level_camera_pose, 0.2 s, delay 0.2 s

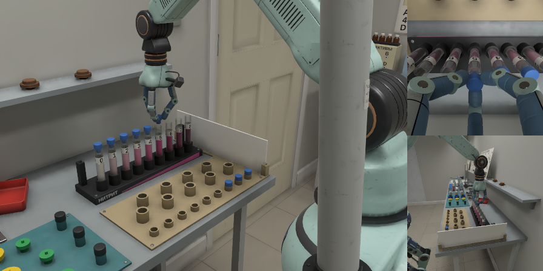R -126 376 1004, 0 100 0, -95 0 -30, 15, tips 0 -16 146, 13 8 146, -13 8 146. Base. Camera 546, 0 40 92, 100 -1 0
R468594501500600500405500470015t500500500i500500500m500500500 B500500500

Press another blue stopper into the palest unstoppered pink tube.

R468600502500600500405500470000t500518490i478488485m522486485
